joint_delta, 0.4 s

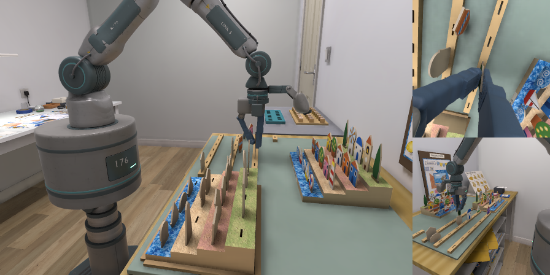R joints -16 42 95 0 42 89, 595 157 70, 0 0 -100, 96 28 0, 2. Torso joints 170. Base. Camera 822 -616 335, -45 85 -29, 89 46 -3

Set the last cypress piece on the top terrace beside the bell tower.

R499488498500515501498 B500500500
